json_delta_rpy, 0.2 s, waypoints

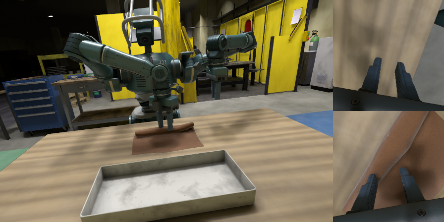R 410 3 901, 1 0 -100, 77 64 1, 39. L 363 238 983, 0 0 -100, -99 10 0, 25. Base. Camera 1004 -79 1172, -93 14 -33, 18 98 -9

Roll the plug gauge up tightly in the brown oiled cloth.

{"right": {"position": {"x": 10.0, "y": -0.9, "z": -1.0}, "rotation": {"roll": 0.0, "pitch": -0.2, "yaw": 0.1}}, "left": {"position": {"x": 0.4, "y": -0.1, "z": 0.1}}, "base": {"forward": 0.0, "left": 0.1, "turn_left": 0.0}}
